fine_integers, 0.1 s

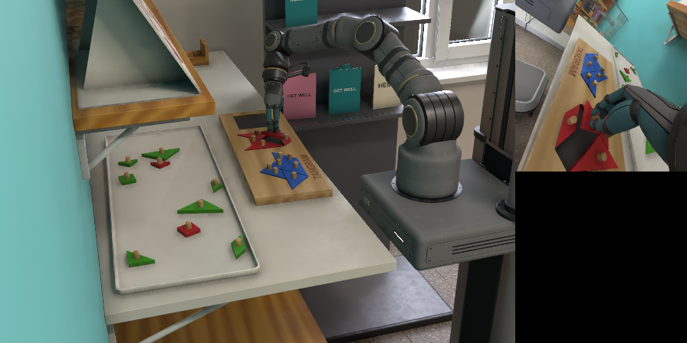R 277 -409 63, 0 -1 -100, 52 85 0, 6, tips 13 31 104, 20 48 105, 5 50 105. Base. Camera 740 1153 736, -23 -87 -44, -96 27 -3
27737,-40949,6289,8477,30191,-72,578,1285,3053,10447,2047,4781,10535,539,5002,10517,0,0,0

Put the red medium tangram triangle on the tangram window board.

27931,-40895,5451,7486,30166,189,155,1286,3313,10391,1990,4564,10482,535,4912,10449,-2,27,-1
